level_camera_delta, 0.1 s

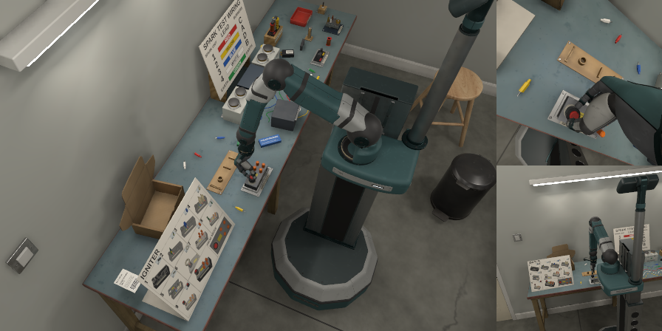R 4 1534 1016, 48 80 -37, -63 60 49, 14, tips 15 26 124, 15 66 125, 7 45 64. Base. Camera 1614, 0 82 57, 100 0 0

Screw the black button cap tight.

R501500501500549500486t502511497i502492498m500501500 B500500500
